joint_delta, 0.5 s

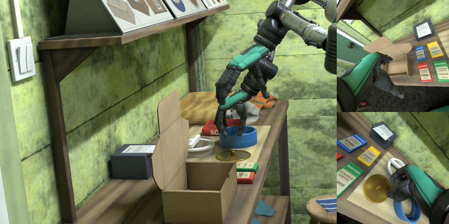R joints -21 123 -3 132 36 -45 109, 427 -330 82, 1 -1 -100, 94 -34 2, 30, tips 15 24 124, 22 69 126, 4 69 126, -13 70 121, -28 71 109. L joints 98 20 -80 111 57 -98 85, 460 -44 248, 0 0 -100, -100 0 0, 96, tips 15 12 123, 21 -106 124, 4 -106 125, -13 -107 122, -28 -104 102. Torso joints 242. Camera 814 1314 532, -11 -97 -21, -99 14 -8

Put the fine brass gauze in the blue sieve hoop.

R390491586486462466536499t500501500i500500500m500500500r500500500l500500500 L499500499500500501500500
